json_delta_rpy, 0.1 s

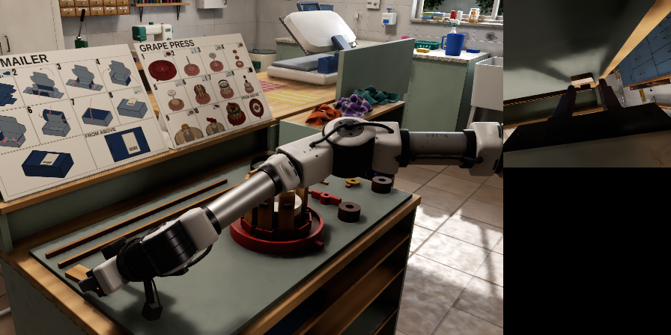R 839 535 911, 81 11 -58, -14 99 -1, 42. Base. Camera 182 882 1412, 60 -71 -37, -76 -65 2

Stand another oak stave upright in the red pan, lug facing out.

{"arm": {"grip": 0.06}}
